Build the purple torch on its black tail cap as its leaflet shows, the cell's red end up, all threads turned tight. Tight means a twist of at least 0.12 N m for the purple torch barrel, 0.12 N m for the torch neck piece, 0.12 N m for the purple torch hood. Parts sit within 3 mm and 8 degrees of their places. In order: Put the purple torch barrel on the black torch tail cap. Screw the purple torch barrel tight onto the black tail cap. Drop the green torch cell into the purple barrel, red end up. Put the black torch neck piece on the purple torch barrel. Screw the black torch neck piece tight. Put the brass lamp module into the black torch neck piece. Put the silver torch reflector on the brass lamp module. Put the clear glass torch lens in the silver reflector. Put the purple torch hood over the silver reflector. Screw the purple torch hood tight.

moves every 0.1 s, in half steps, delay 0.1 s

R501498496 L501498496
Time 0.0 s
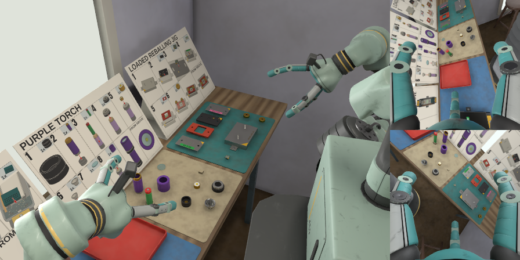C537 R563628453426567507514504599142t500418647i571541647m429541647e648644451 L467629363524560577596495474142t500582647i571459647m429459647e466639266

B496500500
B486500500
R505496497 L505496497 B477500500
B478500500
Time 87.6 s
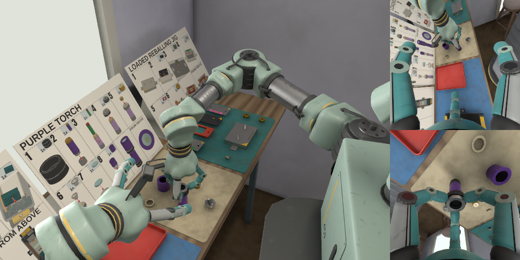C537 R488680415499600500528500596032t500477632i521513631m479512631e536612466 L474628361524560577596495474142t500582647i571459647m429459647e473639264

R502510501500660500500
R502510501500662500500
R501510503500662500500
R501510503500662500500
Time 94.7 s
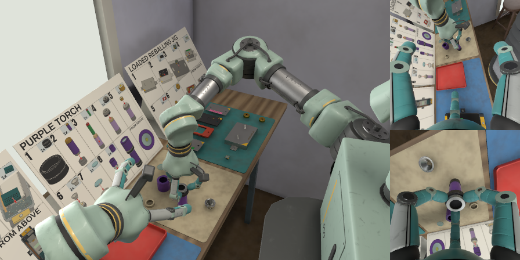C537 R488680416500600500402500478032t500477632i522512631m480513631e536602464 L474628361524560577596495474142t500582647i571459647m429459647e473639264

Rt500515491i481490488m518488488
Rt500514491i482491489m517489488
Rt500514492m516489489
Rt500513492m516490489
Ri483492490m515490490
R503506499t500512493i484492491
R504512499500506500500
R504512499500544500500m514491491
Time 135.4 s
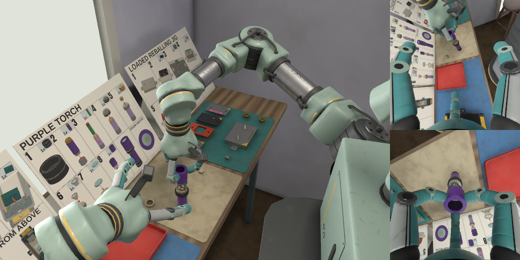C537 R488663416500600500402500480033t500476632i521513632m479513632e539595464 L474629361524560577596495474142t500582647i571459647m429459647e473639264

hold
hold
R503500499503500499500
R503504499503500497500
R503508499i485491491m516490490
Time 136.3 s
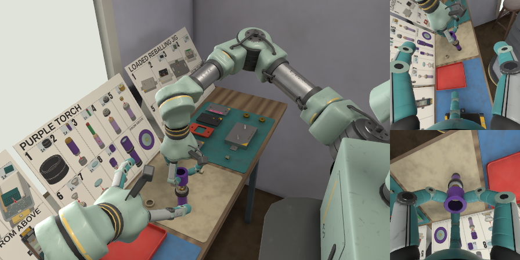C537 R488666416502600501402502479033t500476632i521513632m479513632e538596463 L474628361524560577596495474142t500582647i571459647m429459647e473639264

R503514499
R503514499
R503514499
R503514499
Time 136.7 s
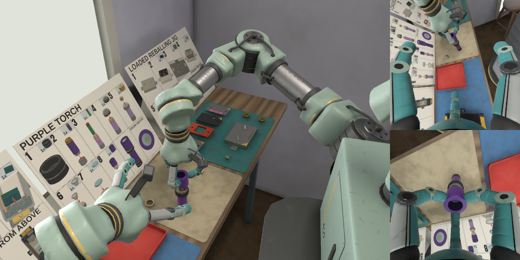C537 R488668415502600501402503479033t500476632i521513632m479513632e537597463 L474628361524560577596495474142t500582647i571459647m429459647e473639264

R503514499
R503514499
R502514501
R502514501
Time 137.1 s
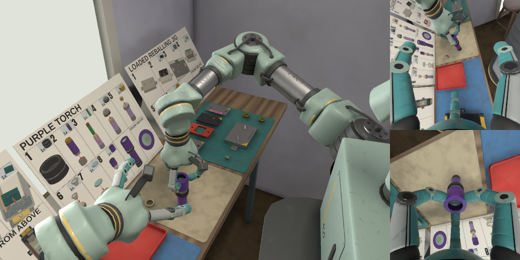C537 R488671415502600501402503479033t500476632i521513632m479513632e537599463 L474628361524560577596495474142t500582647i571459647m429459647e473639264

R502512501
R503508499
hold
R503498499
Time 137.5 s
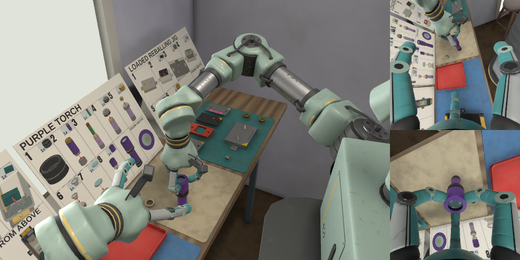C537 R488673416502600501402502479033t500476632i521513632m479513632e536600463 L474628361524560577596495474142t500582647i571459647m429459647e473639264

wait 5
R503504499
R503508499500508500500
R503510499502546501500
R503510499502592501500
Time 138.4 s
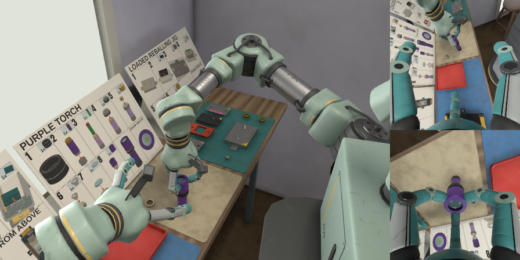C537 R488673415502600501402502480033t500476632i521513632m479513632e536600463 L474628361524560577596495474142t500582647i571459647m429459647e473639264

R503510499504630501500
R503508499504650501500t500514491i483491490m516489489
R502508501504658501500
R504508501504660501500
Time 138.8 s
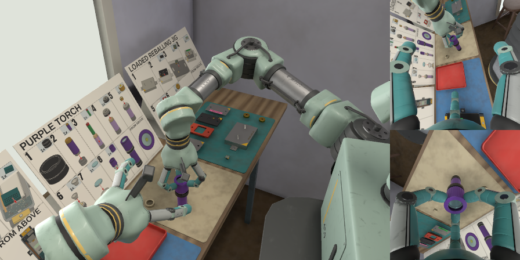C537 R488673415502600502409501541033t500476632i521513631m479513631e536602464 L474628361524560577596495474142t500582647i571459647m429459647e473639264

R504508501504660501500m518489488
R504508501504662501500
R502508501504662501500
R502508501504662501500t500515491i482490489m518488488
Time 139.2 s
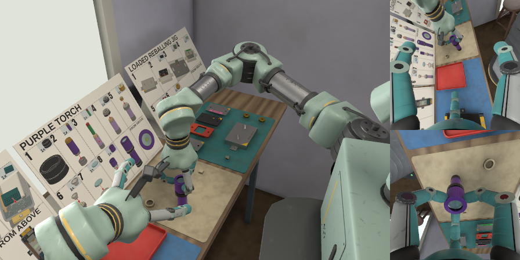C537 R488673415502600501468500595033t500477631i521513631m479514631e536606465 L474628361524560577596495474142t500582647i571459647m429459647e473639264

R502508501504662501500
R502508501504660501500
R502508501504660501500m519488487
R504508501504662501500
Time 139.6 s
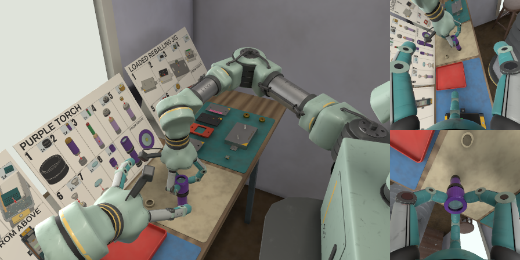C537 R488673415502600501548498588033t500477631i521514631m478514631e536610465 L474628361524560577596495474142t500582647i571459647m429459647e473639264

R504506501504662501500
R504506501504662499500
R504506501504662499500
R504506501504662499500e491546497
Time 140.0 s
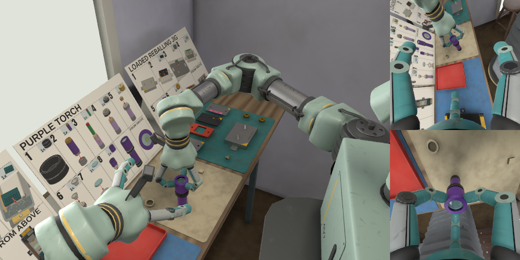C537 R488673415501600501597498523033t500477631i521513632m479514631e536615466 L474628361524560577596495474142t500582647i571459647m429459647e473639264

R504506501504662499500
R504506499504660501500
R504506499504660501500
R504506499504660501500
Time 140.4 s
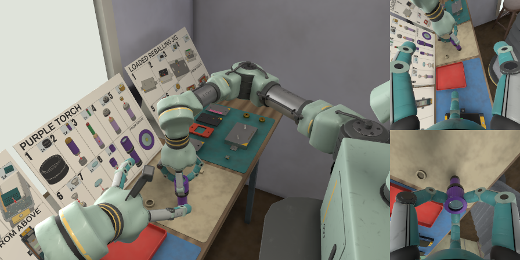C537 R488673416502600501583499444033t500477631i521513632m479514631e535620466 L474628361524560577596495474142t500582647i571459647m429459647e473639264

R504506499504662499500
R504506499504662499500
R504506499504662499500m518488488
R504506499504662501500
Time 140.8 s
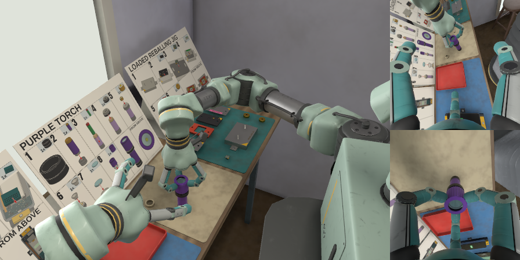C537 R488673416502600501515501401033t500477631i521513632m479514631e535626465 L474628361524560577596495474142t500582647i571459647m429459647e473639264

R504506499504662501500e497528495
R504506499504654501500
R504506499502614501500e499512497
R503506499502570501500t500514491i482491489m517489489
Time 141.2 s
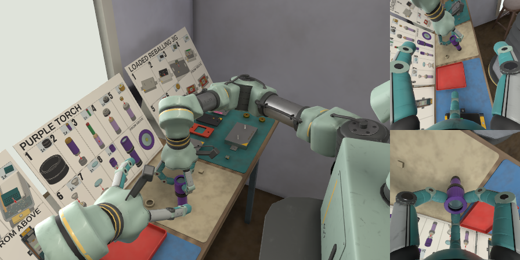C537 R488673416502600502438502422033t500477631i521513632m479514631e534630464 L474628361524560577596495474142t500582647i571459647m429459647e473639264

hold
hold
hold
hold
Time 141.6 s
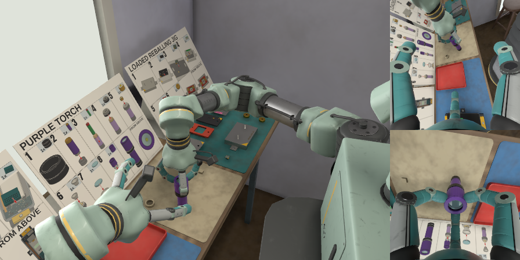C537 R488673416501600502423502436033t500477631i521514631m478514631e534631464 L474628361524560577596495474142t500582647i571459647m429459647e473639264

R502500501t500511494i486493493m514491492
R502496501t500504498i495497498m505497498
Rt500499500i501500500m500500501
R501496498500492500500t500498500i502501500m498501500
R501496498498454499500t500497500i503502500m498502500
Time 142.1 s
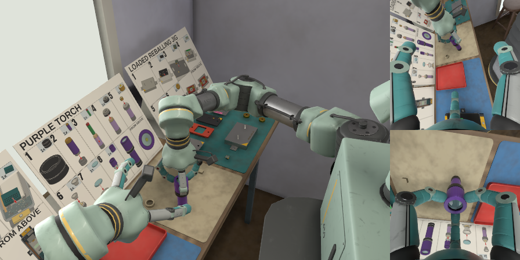C537 R488673416502600502423502437035t500475632i522514632m478514632e534631464 L474629361524560577596495474142t500582647i571459647m429459647e473639264

R501496498499408497500t500496500i503502500m497502500
R501496498497370497500t500492502i506503502m494503504
R503496499497352497500t500494502i505502502m495502502
R503498499496344499500t500496502i504501502
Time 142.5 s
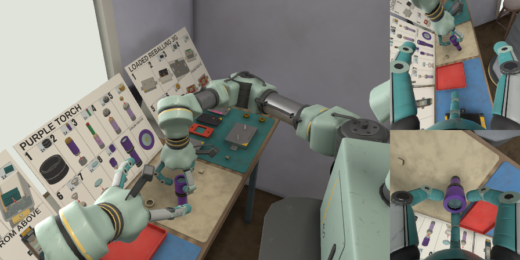C537 R488673416502600502457503410047t500469633i526517633m473517634e534628464 L474628361524560577596495474142t500582647i571459647m429459647e473639264

R503498499496342499500m499500500
R503498499496340499500
R503496499496340499500
R503496499497340497500
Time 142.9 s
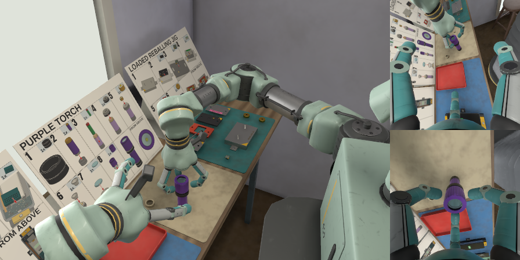C537 R488673416502600502537501407051t500467634i529517634m471517634e535622465 L474628361524560577596495474142t500582647i571459647m429459647e473639264

R502496501497342497500
R502498501497342497500
R503498499495342496500
R503498499494340498500
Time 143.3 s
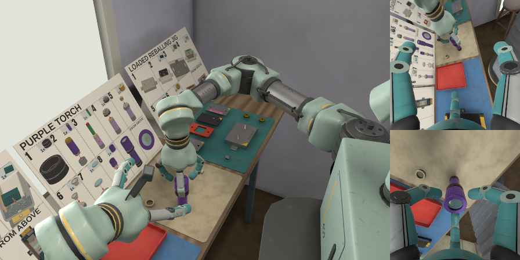C537 R488673416502600502593498464051t500467634i529517634m471517634e535616465 L474628361524560577596495474142t500582647i571459647m429459647e473639264

R503498499494340498500
R503498499496340499500
R503496499496340499500
R503496499496340499500
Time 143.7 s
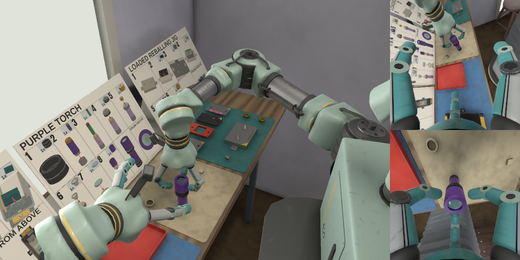C537 R488673416502600501589497545051t500467634i529517634m471517634e536611465 L474628361524560577596495474142t500582647i571459647m429459647e473639264

R501496498496340499500
R501498498496340499500
R503498499496340499500
R502498501496342499500
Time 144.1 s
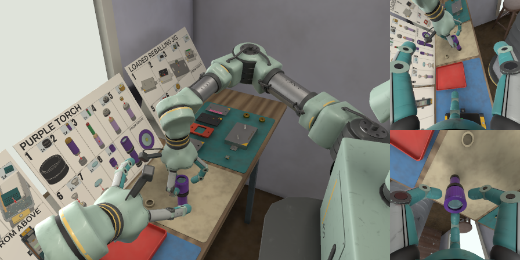C537 R488673415502600501527498596051t500467634i529517634m471517634e536607465 L474628361524560577596495474142t500582647i571459647m429459647e473639264

R502496501497342497500
R502496501497342497500
R501498498497340497500
R503498499496340499500
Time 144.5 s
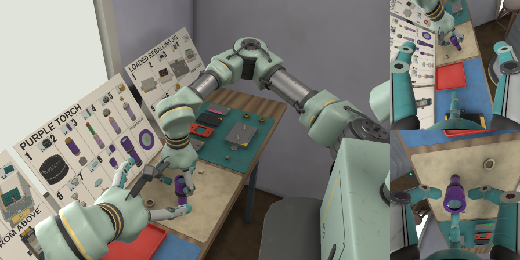C537 R488673416502600502439500579051t500467634i529517634m471517634e536602464 L474628361524560577596495474142t500582647i571459647m429459647e473639264

R503498499496340499500
R503496499496340499500
R503496499497348497500
R501498498497386497500
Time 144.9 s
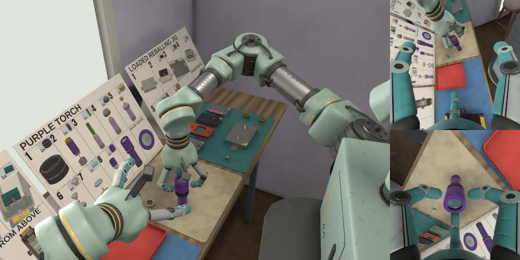C537 R488673416502600502402502518051t500467634i529517634m471517634e536599463 L474628361524560577596495474142t500582647i571459647m429459647e473639264

hold
R501498498500470500500
hold
hold
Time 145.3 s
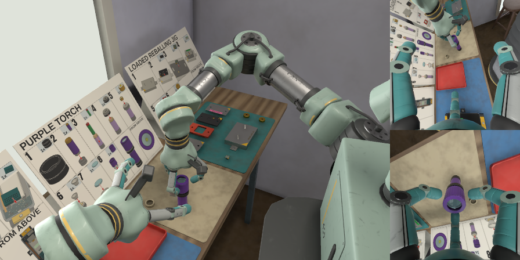C537 R488673416502600501402503479051t500467634i529517634m471517634e536598462 L474629361524560577596495474142t500582647i571459647m429459647e473639264

hold
Rt500505498i496498498m504498498
Rt500511498i490494498m510494498
Rt500505498i494496498m506496498
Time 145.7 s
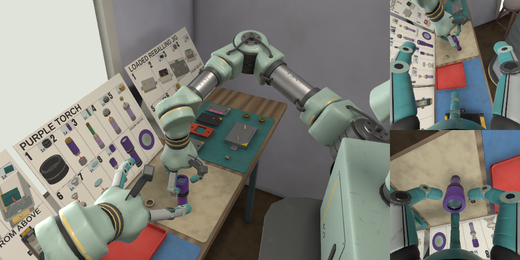C537 R488673415502600502402502478046t500469633i527516633m473516633e536597462 L474628361524560577596495474142t500582647i571459647m429459647e473639264

Rt500499500i498498500m502498500
Rt500505499i498499499m503498499
Rt500512496i490495494m510494494
Rt500518492i482490488m518490488
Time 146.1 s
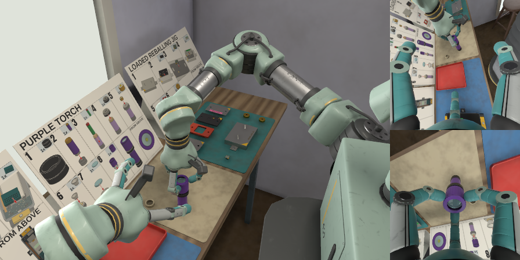C537 R488673416502600502402502479035t500475633i522513632m478513633e536597462 L474628361524560577596495474142t500582647i571459647m429459647e473639264

Rt500520488i476486481m524486481
Rt500518489i477486483m523486483
Rt500517490i478487484m522487484
Ri479487486m520488486
Rt500516490i480488486
Rt500515491i481489487m519489487
Ri481489488m518489488
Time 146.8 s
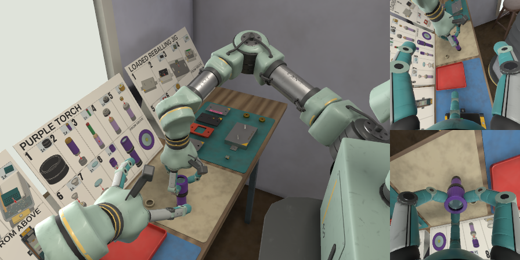C537 R488673416502600502402502479033t500477632i522513632m479513632e536597462 L474628361524560577596495474142t500582647i571459647m429459647e473639264

Rt500514492i482489488
R502498501
R502504501i483490489m517490489
R503512503500508500500t500513492
R503512503500546500500
R503512503502592501500i483490490
R504512501502630501500
R502510501504650501500
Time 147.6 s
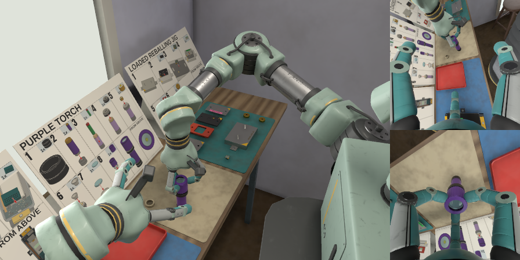C537 R488673416502600501400502495033t500477632i522513632m479513632e536598463 L474628361524560577596495474142t500582647i571459647m429459647e473639264

R502510501504658501500t500514493i482490489m518489489
R503510499504660501500i481489488m518489488
R504510501504662501500
R504510501504662501500
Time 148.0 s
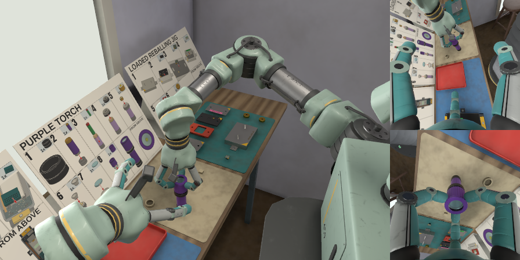C537 R488673415502600501425501566033t500477632i522513632m479514632e536602464 L474628361524560577596495474142t500582647i571459647m429459647e473639264

R504510501504662501500
R502510501504662501500
R502510501504662499500
R502510501504660499500
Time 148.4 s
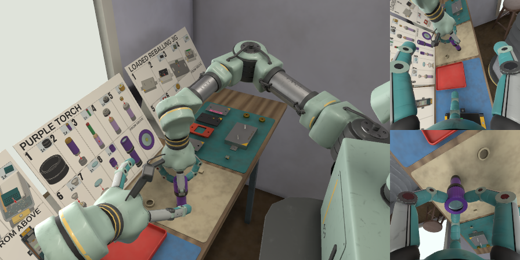C537 R487673415501600501499499600033t500478632i522513632m479514632e536606465 L474628361524560577596495474142t500582647i571459647m429459647e473639264

R504510501504660499500
R504510501504660499500i480490488m519489488
R504508501504662501500
R504508501504662501500
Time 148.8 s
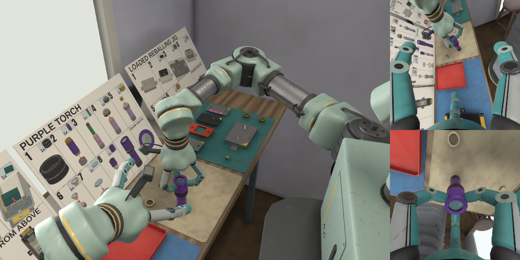C537 R487673415502600501573498569033t500478632i522513632m479514632e536610465 L474628361524560577596495474142t500582647i571459647m429459647e473639264

R503508503504662499500
R505508504504662499500
R505508504504662499500
R506508502504662499500
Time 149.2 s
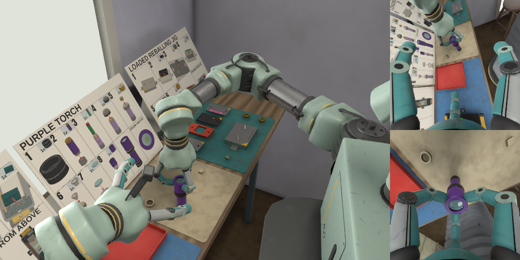C537 R487673416502600501600499493033t500478632i522513632m479514632e535614465 L474628361524560577596495474142t500582647i571459647m429459647e473639264

R506508502504662501500m518490488
R506508502504662501500
R506508502504662501500i481491488m518490489e497552497
R506508502504660499500
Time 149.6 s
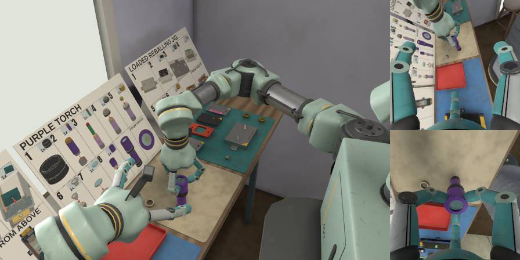C537 R487673416501600501562500421033t500478632i522513632m479514632e535619466 L474628361524560577596495474142t500582647i571459647m429459647e473639264

R506508500504660499500
R504508499504660499500
R504508499504662501500t500513493i481492489m517491490
R504508499504654501500
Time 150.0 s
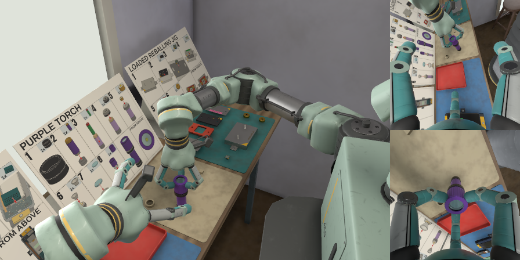C537 R487673416502600501474502404033t500478632i522513632m479514632e535627465 L474628361524560577596495474142t500582647i571459647m429459647e473639264

R504508499502616501500
R504508499502570501500
hold
hold
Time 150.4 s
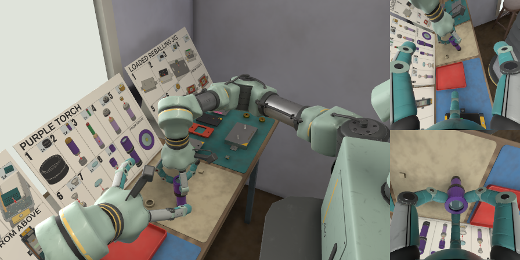C537 R488674416502600501426502433033t500478632i522514632m479514632e535631464 L474628361524560577596495474142t500582647i571459647m429459647e473639264

R504508499501504498500
hold
R502506501t500509495i486494493m513493494
R502502501t500503498i495498498m505497498
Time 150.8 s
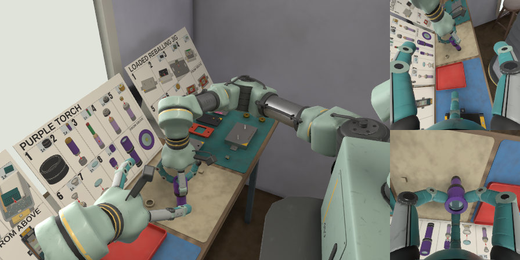C537 R488674416502600501423502436033t500478632i522514632m479514632e535631464 L474628361524560577596495474142t500582647i571459647m429459647e473639264

R502496501t500499500i500500501m500500501
R501494498t500498500i502501500m498501500
R501494496500492500500t500497500i502501500m497501500
R502496494500454500500t500496500i503502499m497502499
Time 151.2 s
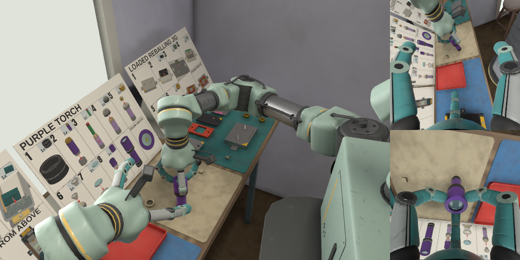C537 R488673416502600501423503436036t500476632i523514632m478515632e534631464 L474629361524560577596495474142t500582647i571459647m429459647e473639264

R501496496498408499500t500491502i507504504m494503503
R503496497496370499500t500493502i505502502m495502502
R503496499497352497500i503501502m497500502
R503498499497344497500
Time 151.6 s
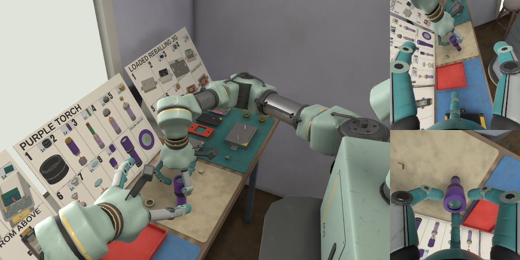C537 R487673416502600502449502414049t500468634i529517635m472517634e534628464 L474628361524560577596495474142t500582647i571459647m429459647e473639264

R503498499496342499500
R503498499496342499500
R503498499496342499500
R503498499496340499500
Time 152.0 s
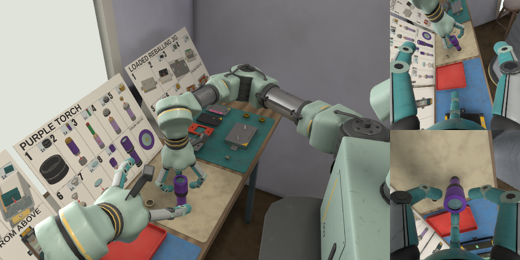C537 R487673416502600502527501404051t500467634i529517635m471517634e535622465 L474628361524560577596495474142t500582647i571459647m429459647e473639264

R503498499497340497500
R503496499497340497500
R501496498497340497500m499500500
R501496498496340499500
